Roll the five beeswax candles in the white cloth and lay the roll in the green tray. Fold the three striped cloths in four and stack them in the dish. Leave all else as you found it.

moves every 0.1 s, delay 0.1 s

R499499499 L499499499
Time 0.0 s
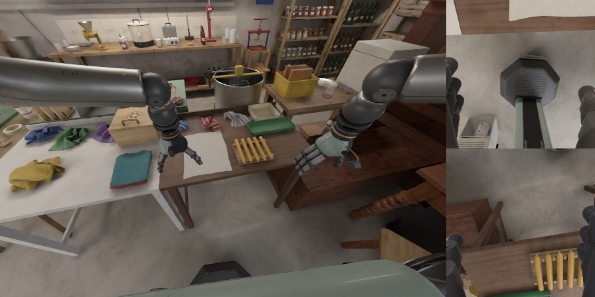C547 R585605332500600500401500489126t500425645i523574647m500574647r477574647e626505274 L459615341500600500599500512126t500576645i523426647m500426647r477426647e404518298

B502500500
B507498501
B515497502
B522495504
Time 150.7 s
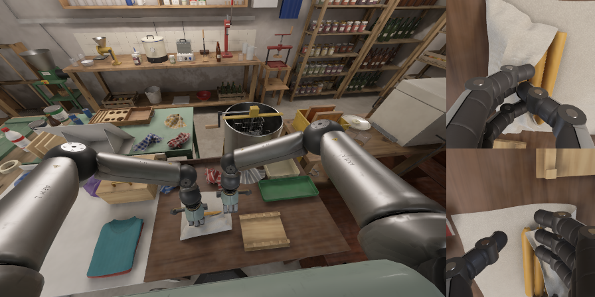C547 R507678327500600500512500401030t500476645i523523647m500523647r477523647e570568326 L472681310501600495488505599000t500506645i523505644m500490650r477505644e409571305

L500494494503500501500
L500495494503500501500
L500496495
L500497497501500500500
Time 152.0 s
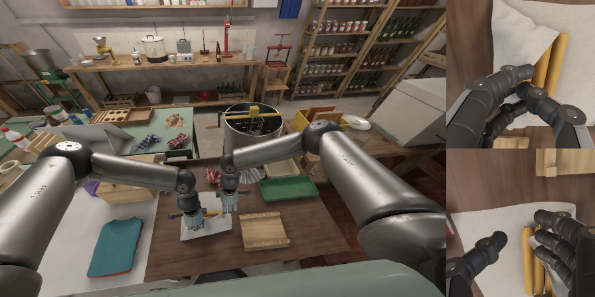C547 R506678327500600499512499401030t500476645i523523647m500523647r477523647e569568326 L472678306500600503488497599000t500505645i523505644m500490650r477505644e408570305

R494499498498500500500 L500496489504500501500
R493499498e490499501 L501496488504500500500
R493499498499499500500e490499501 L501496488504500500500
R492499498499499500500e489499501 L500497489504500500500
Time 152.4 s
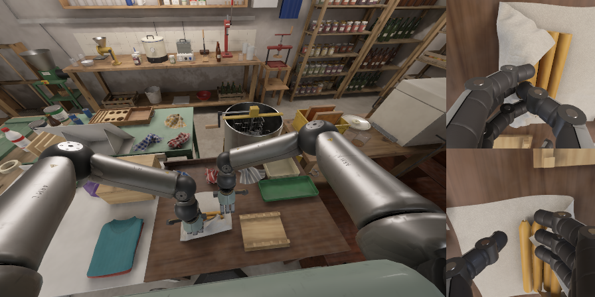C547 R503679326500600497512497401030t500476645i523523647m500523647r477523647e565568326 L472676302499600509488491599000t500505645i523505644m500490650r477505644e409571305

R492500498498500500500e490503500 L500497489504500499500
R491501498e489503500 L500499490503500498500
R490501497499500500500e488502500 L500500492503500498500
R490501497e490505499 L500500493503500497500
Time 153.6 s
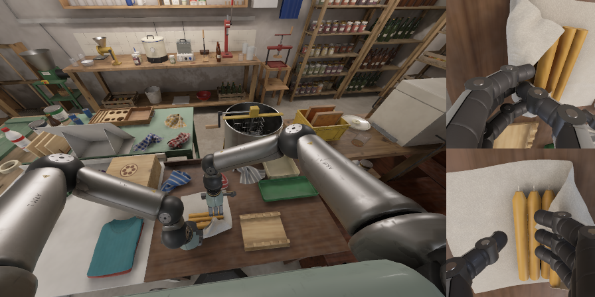C547 R490681324501600493512493401030t500476645i523523647m500523647r477523647e552572326 L472677292511597522485480597000t500505645i523505644m500490650r477505644e399576298

R490501498 L500501493502500497500
R491501497 L501501493502500497500
R493501497 L502500493502499497500
R495500498500500500500 L501500495502499498500
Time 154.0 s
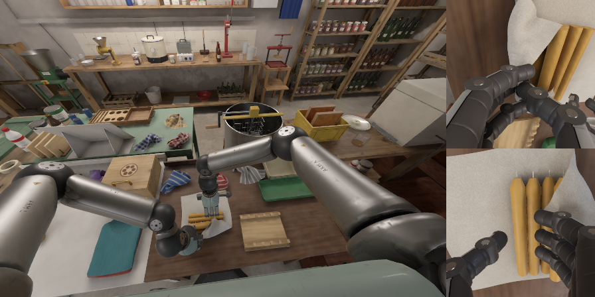C547 R486682323501600492512492401030t500476645i523523647m500523647r477523647e548573325 L473678290516596525484478596000t500505645i523505644m500490650r477505644e394579294

R497500499 L501500497502500499500
R499500499
hold
L501499499
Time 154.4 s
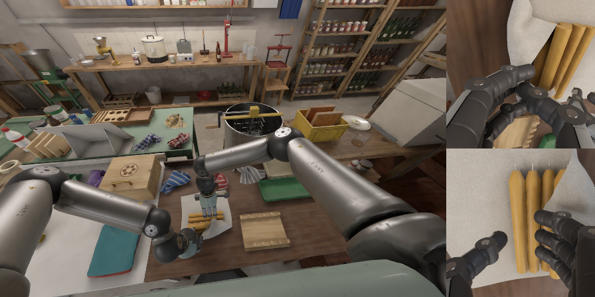C547 R484682323501600492512491401030t500476645i523523647m500523647r477523647e547573325 L473678289517595527483476596000t500505645i523505644m500490650r477505644e393579293

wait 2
R500500499 L501500498
R500501500 L500501497
R499502500 L500502496
R499503500501500500500 L500503496
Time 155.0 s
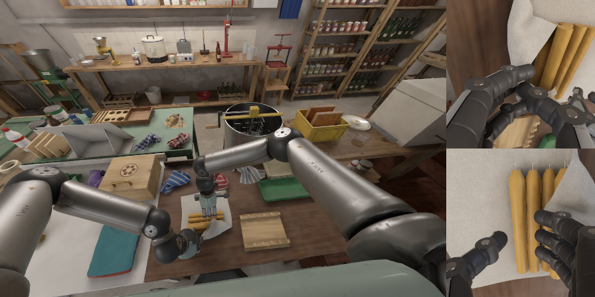C547 R484683323501600492512491401030t500476645i523523647m500523647r477523647e546574324 L472679288517595527483476596000t500505645i523505644m500490650r477505644e392580292

R498504500 L499504495
R498505501501500500500 L499504494e492506492
R498505501501500500500 L499504494e491509489
R498505501 L499504494e491509489
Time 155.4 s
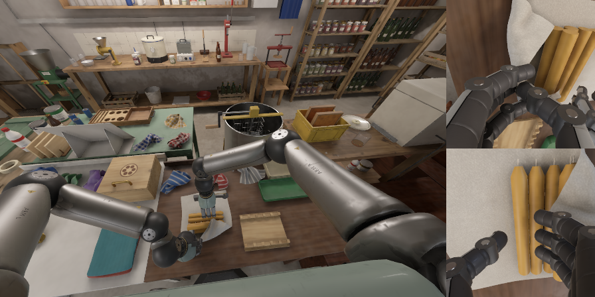C547 R482685323501600493512493401030t500476645i523523647m500523647r477523647e544575324 L472681286517595527483476596000t500505645i523505644m500490650r477505644e390583289

R498504501501500500500 L499504494500500499500e493503492
R498504501502500501500 L499504494e495501494
R498505501 L499505494e497502495
R498505500501500500500 L499505494e498503495
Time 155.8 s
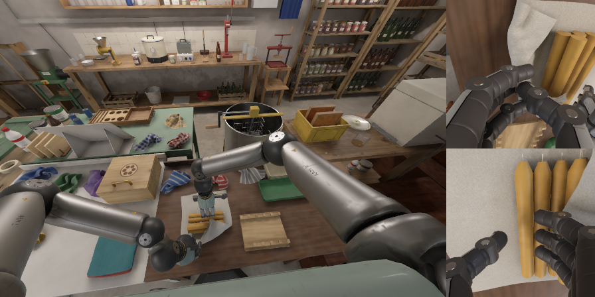C547 R481688324500600494512494401030t500476645i523523647m500523647r477523647e543577323 L471683284518595527483476596000t500505645i523505644m500490650r477505644e388585286

R498504500 L499504494e496505492
R498504501501500500500 L499504494e494506490
R498504501 L499504495e495506490
R499504500501500500500 L500503495499500500500e495506491
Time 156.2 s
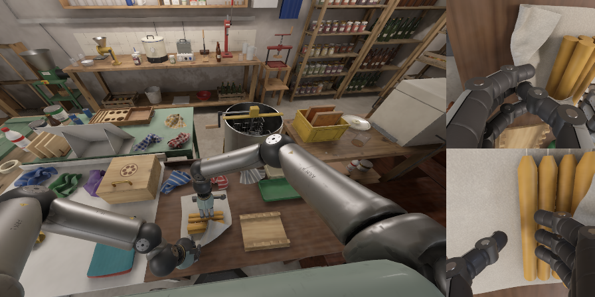C547 R480690325501600495512495401030t500476645i523523647m500523647r477523647e541578322 L470685282518595527483476596000t500505645i523505644m500490650r477505644e386587282

R500503500 L501502496e497504494
R500501500 L500501497
hold
hold
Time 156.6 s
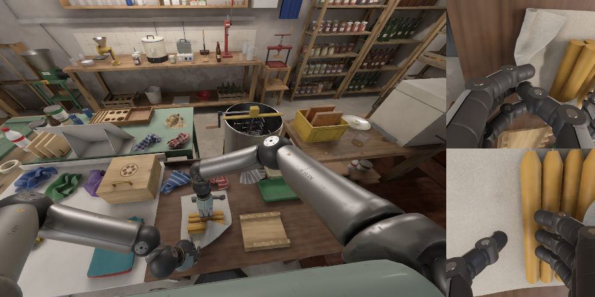C547 R479691325501600496512496401030t500476645i523523647m500523647r477523647e540579322 L470686281518595526483477596000t500505645i523505644m500490650r477505644e385588281

hold
R501500499
hold
R501500500
R501501500501500501500
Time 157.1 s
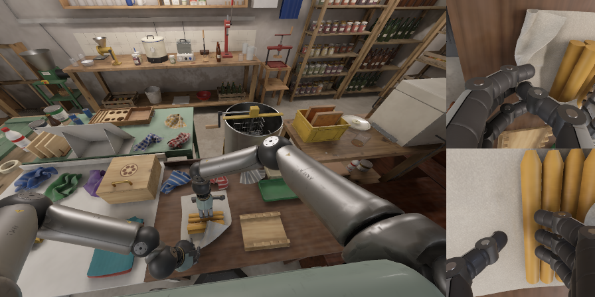C547 R479691325501600496512496401030t500476645i523523647m500523647r477523647e540579322 L470686281518595526483477596000t500505645i523505644m500490650r477505644e385588281

hold
R502502499
R501502500
R501502500
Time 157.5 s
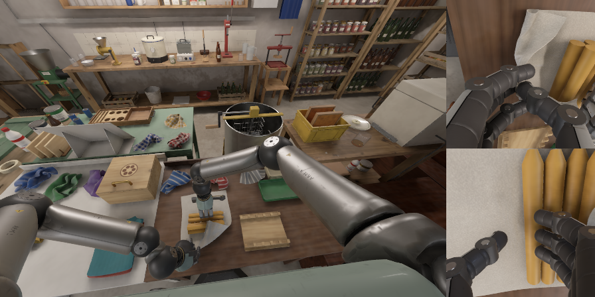C547 R479693326500600497512497401030t500476645i523523647m500523647r477523647e540580321 L470686281518595526483477596000t500505645i523505644m500490650r477505644e385588281

R501501501 L501500499
R501499499
Ri500499500m500499500
hold
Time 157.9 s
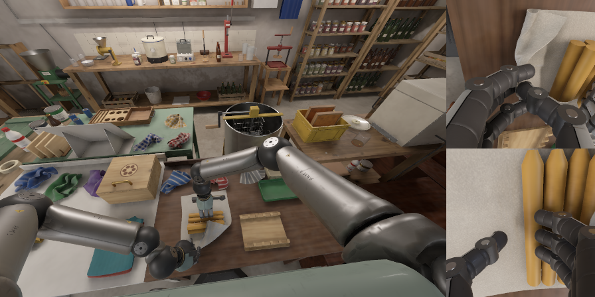C547 R479693326500600497512497401030t500476645i523523647m500523647r477523647e540580322 L470686281518595526483477596000t500505645i523505644m500490650r477505644e385588281

hold
hold
hold
R501500499499500500500m500499500r500499500
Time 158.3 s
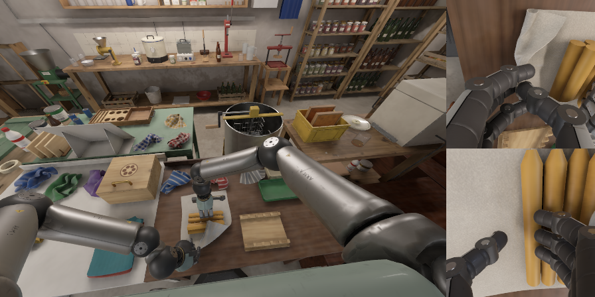C547 R479693326500600497512497401029t500476645i523523647m500523647r477523647e540580322 L470686281518595526483477596000t500505645i523505644m500490650r477505644e385588281

R501500499498500500500i500499500
R501500500496500500500
R501501500494500499500
R501501500493500499500
